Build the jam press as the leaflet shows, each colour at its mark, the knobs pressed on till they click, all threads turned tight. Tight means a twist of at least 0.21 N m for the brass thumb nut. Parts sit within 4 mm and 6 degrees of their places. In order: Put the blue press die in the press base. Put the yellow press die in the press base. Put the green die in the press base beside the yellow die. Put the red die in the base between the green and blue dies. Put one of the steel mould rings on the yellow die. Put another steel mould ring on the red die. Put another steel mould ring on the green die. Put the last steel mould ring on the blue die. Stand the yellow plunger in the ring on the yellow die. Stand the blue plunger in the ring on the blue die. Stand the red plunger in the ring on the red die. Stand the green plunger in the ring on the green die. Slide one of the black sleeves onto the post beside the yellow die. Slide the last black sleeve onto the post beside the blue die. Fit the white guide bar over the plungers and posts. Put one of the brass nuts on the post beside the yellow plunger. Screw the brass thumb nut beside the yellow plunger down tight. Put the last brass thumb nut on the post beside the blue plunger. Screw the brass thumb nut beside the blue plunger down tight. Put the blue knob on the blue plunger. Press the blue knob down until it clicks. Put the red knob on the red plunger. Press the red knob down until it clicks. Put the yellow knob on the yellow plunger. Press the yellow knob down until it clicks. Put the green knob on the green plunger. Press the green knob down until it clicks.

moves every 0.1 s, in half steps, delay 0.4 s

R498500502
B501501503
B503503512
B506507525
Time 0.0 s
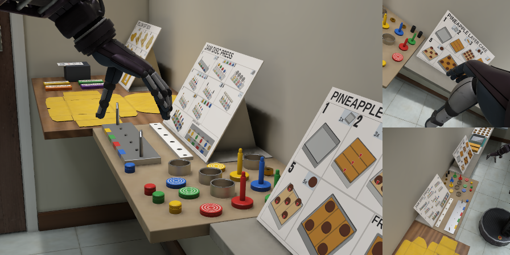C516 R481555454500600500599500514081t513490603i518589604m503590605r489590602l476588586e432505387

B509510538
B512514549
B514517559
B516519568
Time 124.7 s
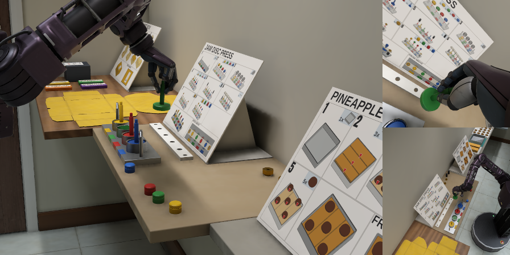C516 R481574595500600500598500521003t513531604i520543604m506548605r491536547l482535543e475504527

R429544577e461564578
R441558561e483580564
R458570544502498500500e500588550
R476568526e504572532
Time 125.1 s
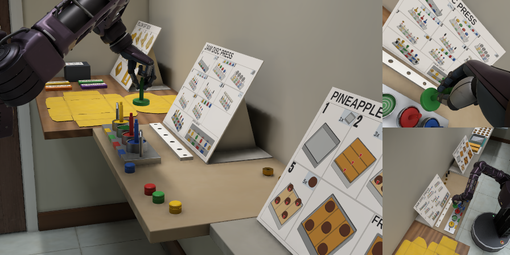C516 R466576612500600500597500523003t513531604i520544605m506548605r491536547l482535543e463505544

R488556512e506554518
R494534502t499510497i499498500
R498514498t499508498i499499500m499491496
Ri499499499m499491495
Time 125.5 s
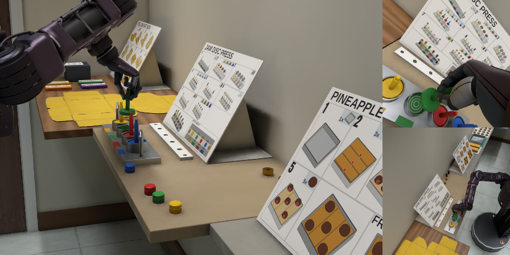C516 R456588623500600499597500524003t513531604i520544605m506548605r491536547l482535543e457519557

Rt499509497
Rm499492496
hold
hold
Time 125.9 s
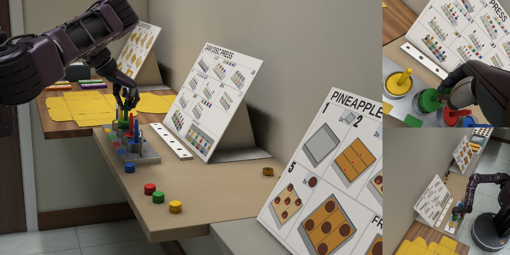C516 R455594624500600500597500524004t513530604i520544605m505548605r491536547l482535543e458527560

hold
R498498498
hold
hold
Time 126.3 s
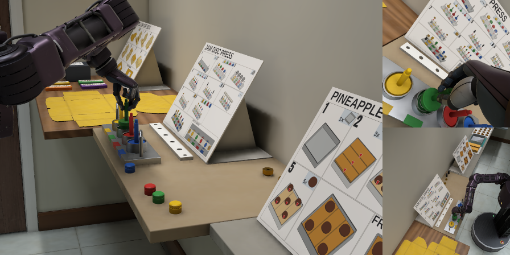C516 R455594624500600500597500524003t513530604i519544605m504548604r491536547l482535543e458527560

R494506498500500496500
R492512498500500492500
R492516500500500492500
R494516500
R496518500
R498520498
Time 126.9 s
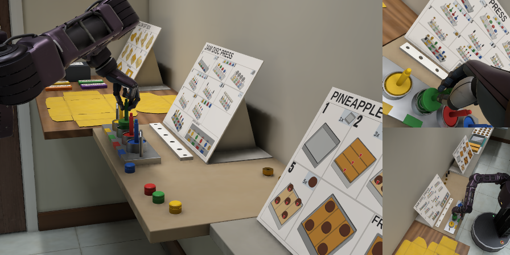C516 R455594624501600500597499524003t513530604i519544605m504548604r491536547l482535543e458527560

R498518498
R498514498
R498508500
hold
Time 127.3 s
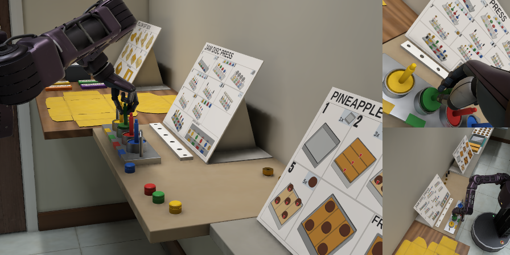C516 R454598624504600500597496524003t513530604i519544605m504548604r491536547l482535543e457528562

Rt498510496i500498499m500491495
Rt498512495i500497499
Rt499514495m500490495
Rt499507498i499499500m500495498
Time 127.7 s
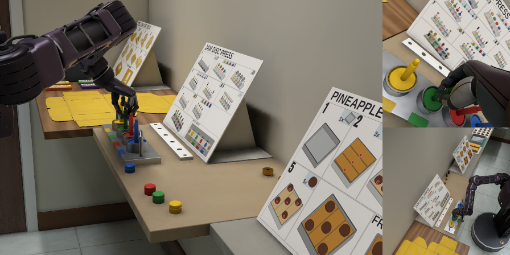C516 R454600624504600500597496524003t513530604i519544605m504548604r491536547l482535543e457530562

Rt500499500i500501500m501500500
R498500498t500497500i500503500m500502500
Rt500495500i500505500m500504500
R500490498t500489500i500514500m500511500r500500501l500500501
R500474498500500502500t500487500i500519500m501517500r500498505l501498503e500480494
R512458490500504504500t500490501i500515501m501511501r500499504l500498504e506466486
R530454474498508504500i500507501l500499502e520460474
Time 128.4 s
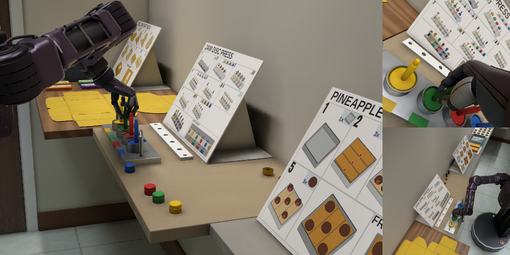C516 R454601624504600500597496524005t512529604i520544604m504549604r491536547l482535543e457530562

R554458456498512504500r500500502l501499502e534454460
R577468439498516504500l501499502e534440448
R589480429500518504500r500500502l501499502e537440442
R595488425500518502500r500500502e545458438
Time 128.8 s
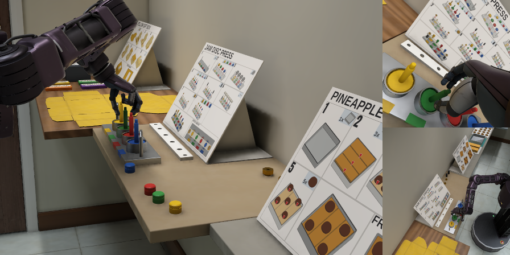C516 R455597624503600500597497524034t512517604i520563605m505564605r491534550l482533545e457527561

R595492423500518500500l500500501e553476436
R595496423500518500500r500500502l500500501e555488434
R595498423500518500500e551492434
R595498425498518500500
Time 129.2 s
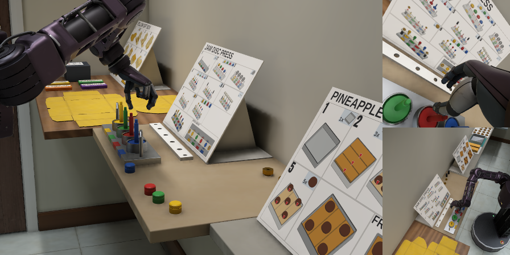C516 R468590613500600499599500514037t512515605i520564605m505564605r491534553l482532548e464517552

R595498425498518498500l500501501
R593498425500520498500
R593500425500518498500
R595498425500518500500
